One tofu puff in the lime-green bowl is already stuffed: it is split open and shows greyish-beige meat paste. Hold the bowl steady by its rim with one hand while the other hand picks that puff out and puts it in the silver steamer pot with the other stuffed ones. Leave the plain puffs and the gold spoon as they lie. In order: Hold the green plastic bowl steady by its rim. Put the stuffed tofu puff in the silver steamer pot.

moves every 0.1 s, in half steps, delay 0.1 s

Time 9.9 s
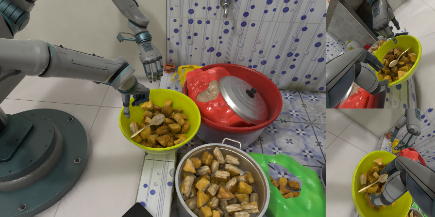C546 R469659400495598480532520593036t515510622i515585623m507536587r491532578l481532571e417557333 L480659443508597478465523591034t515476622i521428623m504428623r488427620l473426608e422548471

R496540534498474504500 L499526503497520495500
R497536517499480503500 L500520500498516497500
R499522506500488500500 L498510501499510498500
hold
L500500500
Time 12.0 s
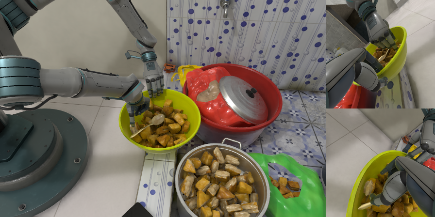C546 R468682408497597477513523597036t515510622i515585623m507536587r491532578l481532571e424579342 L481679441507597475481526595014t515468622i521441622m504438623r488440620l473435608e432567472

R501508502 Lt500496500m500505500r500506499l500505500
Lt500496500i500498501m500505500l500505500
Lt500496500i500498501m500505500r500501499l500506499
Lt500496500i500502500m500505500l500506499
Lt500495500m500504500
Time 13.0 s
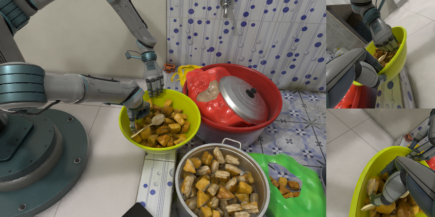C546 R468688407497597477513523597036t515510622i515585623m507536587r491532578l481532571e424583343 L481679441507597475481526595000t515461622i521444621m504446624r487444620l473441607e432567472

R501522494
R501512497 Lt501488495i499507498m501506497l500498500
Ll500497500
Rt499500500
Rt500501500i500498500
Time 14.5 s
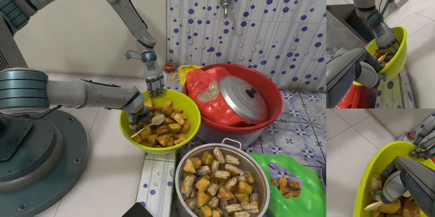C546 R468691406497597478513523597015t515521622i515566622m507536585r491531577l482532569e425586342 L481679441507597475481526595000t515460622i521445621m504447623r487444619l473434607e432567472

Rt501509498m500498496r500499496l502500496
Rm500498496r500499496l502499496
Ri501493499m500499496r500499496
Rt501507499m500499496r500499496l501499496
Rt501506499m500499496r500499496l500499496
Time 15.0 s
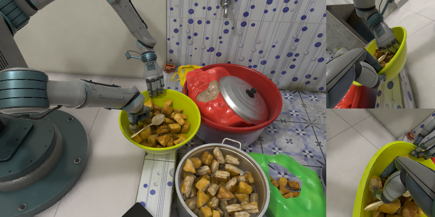C546 R468692406497597478513523597007t515525621i516560622m507533579r492530572l484530563e425586342 L481679441507597475481526595000t515460622i521445621m504447623r487444619l473434607e432567472

R500496500t501507499i501493498m500499496r500499496l500500497
R500488500m500500497r500499496l500501499
R498484501t500505500i500496499m500501499r500500498l500501501
R499482503t500504500i500498500m500501502r500501500l500501504
R498472504t500503500m500501504r500501502l500501505
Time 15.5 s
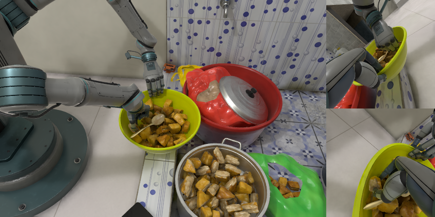C546 R467689406497597477513523597006t515525622i516559622m507533574r492529568l483531559e425584342 L481679441507597475481526595000t515460622i521445621m504447623r487444619l473434607e432567472

R496462505m500501505r500501503l500501505
R497452507i500497499m500501505r499501503l500501505
R496444508m500501505r499501503l500500504
R496450505m500501504l500500504
R498462504r500500502
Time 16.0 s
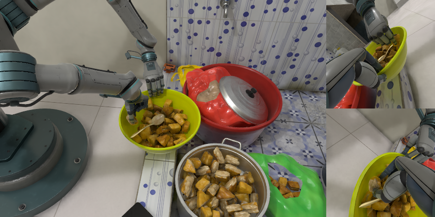C546 R467677408498597478513523597008t515524622i516560622m507534582r491530574l482531566e423575341 L481679441507597475481526595000t515460622i521445621m504447623r487444619l473434607e432567473

R497480502m500501502
R498492501t500503499l500501502
hold
Ri500498500
Rm500500501
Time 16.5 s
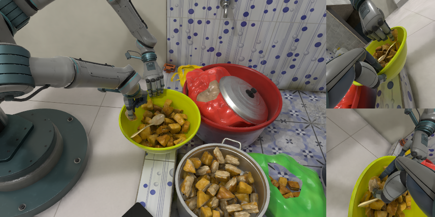C546 R466673408497597478513523597009t514523622i516560622m507535584r491530576l482532568e423571341 L481679441507597475481526595000t515460622i521445621m504447623r487444619l473434607e432567473

R504490495r500501500
R511476491500502500500l501500501
R522464478502510499500
R531458467503520498500 Lt501489496i500505498m500507497r501502499l500499500
R543460457506530494500
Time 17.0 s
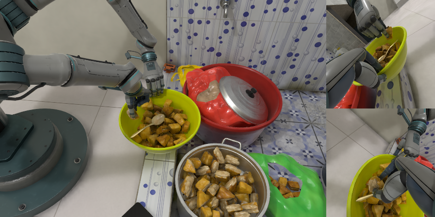C546 R469667405497598479518522596009t514523622i516560622m507535585r492531576l482532569e422569339 L481679441507597475481526595000t515460622i521446621m504447623r487444619l473434607e432567473

R551468447506534494500
R558478440506536494500
R562486438506536494500
R561494440507536493500 Lr500501500
R562496438507536493500
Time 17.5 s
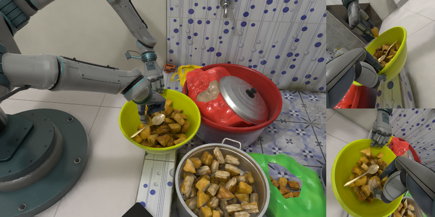C546 R484661390496599485549515586009t514523622i516560622m507535585r492531577l482532569e419563331 L481679441507597475481526595000t515460622i521446621m504447623r488444619l473433607e432567473

R561500436506536494500
R559500437504536492500
R560502439504536492500
R558502440507534493500
R557504438507534493500
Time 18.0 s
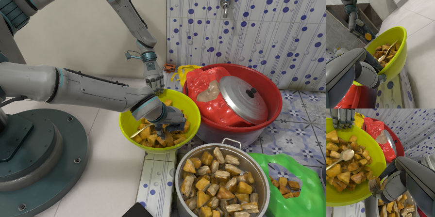C546 R501660373499600492577506564009t514523622i516560622m507535585r492531577l482532569e419564328 L481679441507597475481526595000t515460622i521446621m504447623r488444619l473433607e432567473

R556504436504536492500
R556508436504536492500
R556514439506536494500
R556522439506536494500
R553530443506534491500
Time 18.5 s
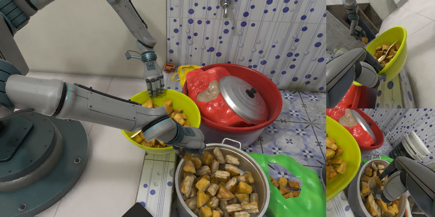C546 R517663355503600498594498535009t514523622i516560622m507535585r492531577l482532569e422570328 L481679441507597475481526595000t515460622i521446621m504447623r488444619l473433607e432567473

R547538447504534492500
R541544454503530493500
R534542468504520495500
R522536478501508497500
R513524487
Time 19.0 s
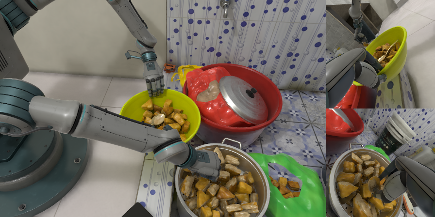C546 R528673343508600502599492510009t514523622i516560622m507535585r492531577l482532569e424586332 L481679441507597475481526595000t515460622i521446621m504447623r488444619l473433607e432567472

hold
hold
R500500500
hold
R498510501
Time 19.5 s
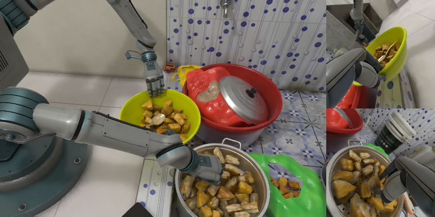C546 R530675342508600501599492510009t514523622i516560622m507535585r492531577l482532569e425591332 L481679441507597475481526595000t515460622i521446621m504447623r488444619l473433607e432567473

R497522499
R497528499
R496528501
R496526501
R497520499
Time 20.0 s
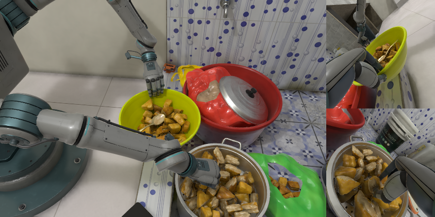C546 R529681342508600501599492510009t514523622i516560622m507535585r492531577l482532569e424596332 L481679441507597475481526595000t515460622i521446621m504447623r488444619l473433607e432567473

R498514501t501502500i500501500r500499500l500500501
Rt501498500i500509501m500501501r500500501
Rt501493500i499517501m500501502l500501502
Rt500492500i499517501
hold
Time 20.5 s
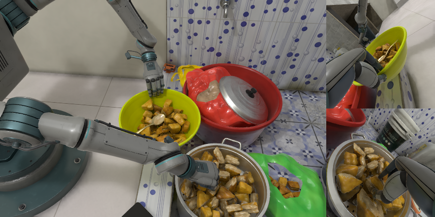C546 R528684342508600501599492510019t515520622i515572623m507536586r492531578l482532570e424598333 L481679441507597475481526595000t515460622i521446621m504447623r488444619l473433607e432567473

hold
hold
hold
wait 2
R499492498 Lt500495498i500502499m500503498r500501500
R499484498 Lt500501500i500499500m500499500r500499500
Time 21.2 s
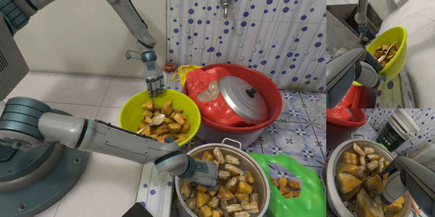C546 R528684342508600501599492510028t515515622i515580623m507536587r492532578l482532570e424598333 L481679441507597475481526595000t515460622i521446621m504447623r488444619l473433607e432567473

R500478500 Lt500502500i500498501m500497500r500497500l500497500
R498478501 Lt500504500i500496501m500496500r500496500l500495500
R497468499 Lt500512500i500488502m500490500r500492500l500491500
R493458500t500493499i500508499 Lt500515500i500483501m500481500r500489500l500487499
R488446501t500488500i500512499 Lt500512500i500487501m500485500l500492499
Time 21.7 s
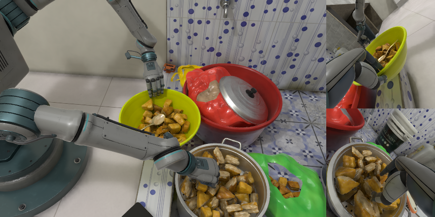C546 R528678342508600501599491510028t515515622i515580623m507536587r492532578l482532570e425591332 L481679441507597475481526595009t515465622i521440622m504442623r488440619l472428607e432567473

R481440500 L500496500r500492500l500499500
R471434500i500506499 L499482506i500499500m500498499r500495500l500505501
R461434499 L496466515t500504500i500497500m500497500r500494500l500502501
R458440499 L491448530t500511500i500490500m500490500r500488500l500493499e478460507
R458448499 L487436545e471452510
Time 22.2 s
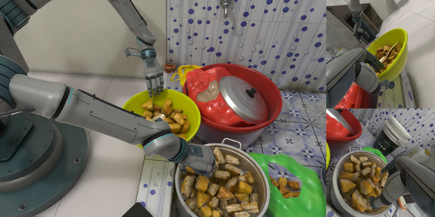C546 R521661342509600501599491510046t515503622i515592622m507536587r492532578l482532570e421569330 L481675442507597475480526595035t515477622i521427623m504427623r488427619l472424607e430564473

R461454499 L483440562e466458518
R468464499 L482456567e469474523
R477476498 L484474556e479486519
R483482499 L488484539
R491490501 L494494521
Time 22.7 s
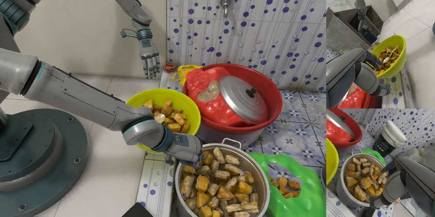C546 R512650342509600501599491510046t515503622i515592622m507536587r492532578l482532570e415554330 L477662457507597475480526595055t515487622i521418623m504418623r488417619l472416606e423555478

hold
hold
L500500500
hold
hold
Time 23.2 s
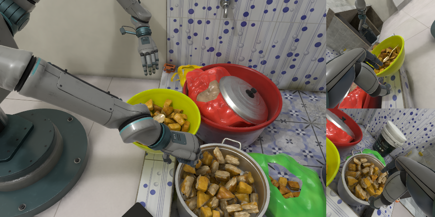C546 R511649342508600501599492510046t515503622i515592622m507536587r492532578l482532570e414552330 L476661460507597475480526595055t515487622i521418623m504418623r488417619l472416606e422555479

hold
hold
hold
hold
hold
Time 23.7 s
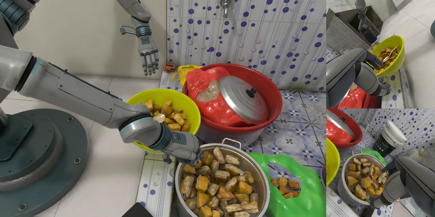C546 R511649342508600501599492510046t515503622i515592622m507536587r492532578l482532570e414552330 L476661460507597475480526595055t515487622i521418623m504418623r488417619l472416606e422555479

done
